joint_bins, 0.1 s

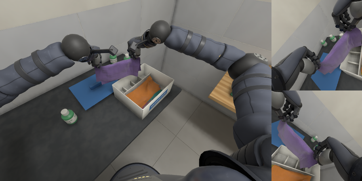R joints 82 46 -73 104 58 -63 35, 620 -142 270, 21 3 -98, 88 42 21, 0, tips 16 42 122, 21 56 124, 4 56 125, -13 53 122, -27 55 109. L joints 82 27 -73 106 41 -86 62, 596 39 270, 21 2 -98, -96 17 -21, 0, tips 16 -41 123, 21 -55 125, 4 -55 124, -12 -51 122, -27 -53 109. Torso joints 699. Base. Head -15 50. Camera 125 -20 606, 62 -17 -77, -26 -97 0

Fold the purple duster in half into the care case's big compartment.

128 134 130 127 139 132 114 0 128 128 128 128 128 128 128 128 128 128 128 128 128 128 128 129 120 127 128 125 117 138 1 128 128 128 128 128 128 128 128 128 128 128 128 128 128 128 128 128 128 128 128 128
